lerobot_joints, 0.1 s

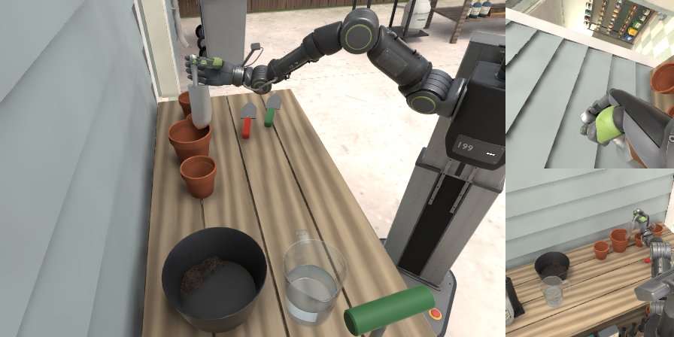R joints 159 45 -65 79 162 -51 -48, 330 -762 1181, 85 -34 40, -26 -94 -23, 9, tips 15 36 112, 23 63 113, 6 59 113, -11 57 109, -28 61 99. Torso joints 771. Camera 986 -88 1558, -62 -44 -65, -57 82 -2
{"j1.pos": 159.1, "j2.pos": 45.0, "j3.pos": -64.5, "j4.pos": 79.3, "j5.pos": 162.1, "j6.pos": -51.0, "j7.pos": -47.9, "grip.pos": 11, "thumb_x.pos": 15.4, "thumb_y.pos": 36.1, "thumb_z.pos": 112.4, "index_x.pos": 23.2, "index_y.pos": 63.5, "index_z.pos": 112.8, "middle_x.pos": 6.0, "middle_y.pos": 59.1, "middle_z.pos": 112.8, "ring_x.pos": -11.0, "ring_y.pos": 56.6, "ring_z.pos": 109.2, "little_x.pos": -28.0, "little_y.pos": 60.5, "little_z.pos": 99.2, "t1.pos": 770.5}

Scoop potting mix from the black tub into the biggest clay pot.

{"j1.pos": 155.2, "j2.pos": 39.7, "j3.pos": -66.3, "j4.pos": 73.9, "j5.pos": 153.3, "j6.pos": -39.0, "j7.pos": -39.5, "grip.pos": 0, "thumb_x.pos": 21.3, "thumb_y.pos": 64.8, "thumb_z.pos": 98.6, "index_x.pos": 22.6, "index_y.pos": 47.3, "index_z.pos": 107.8, "middle_x.pos": 6.0, "middle_y.pos": 58.1, "middle_z.pos": 112.8, "ring_x.pos": -11.9, "ring_y.pos": 55.6, "ring_z.pos": 109.2, "little_x.pos": -28.0, "little_y.pos": 60.5, "little_z.pos": 99.2, "t1.pos": 769.3}
